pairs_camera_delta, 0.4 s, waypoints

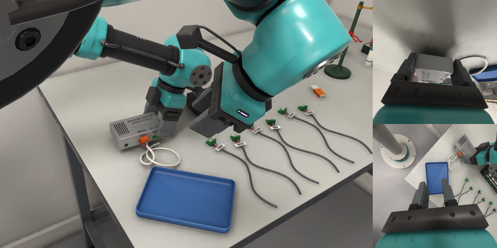R 28 -11 530, -57 46 68, 12 -77 62, 31. L -74 -4 886, -35 83 44, 46 56 -69, 75. Camera 574, 5 -79 -61

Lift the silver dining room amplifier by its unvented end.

R: position x=-36 y=-4 z=+56 rotation rx=+0.3 ry=+3.7 rz=+14.5 | L: position x=-10 y=-45 z=-44 rotation rx=-0.3 ry=-3.3 rz=-2.2 grip=-10
